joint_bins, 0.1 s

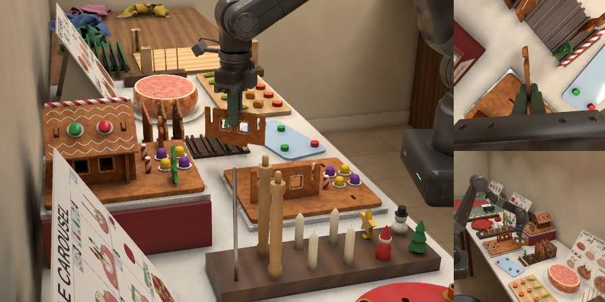R joints -13 40 81 0 58 36, 583 56 122, 0 0 -100, -38 -93 0, 6. Torso joints 435. Base. Camera 562 1266 580, 3 -91 -40, -100 -3 0

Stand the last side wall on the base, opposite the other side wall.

120 124 135 127 126 109 16 128 128 128 128
